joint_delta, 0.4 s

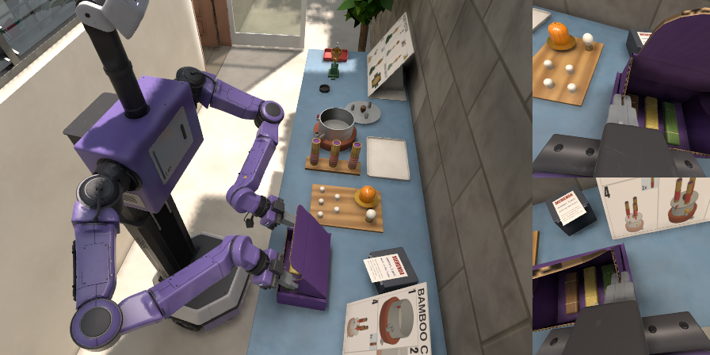R joints 67 64 92 121 -132 -67 90, 553 -211 144, 70 7 -71, 8 -100 -3, 2. L joints 66 16 83 105 -133 -118 143, 518 -11 137, 84 12 -53, 16 -99 3, 2. Torso joints 823. Base. Camera 625 -560 1042, -22 60 -77, 95 30 -4

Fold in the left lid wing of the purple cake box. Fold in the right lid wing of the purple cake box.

R451521484523332545570498 L484487441486412483554498 B500500500
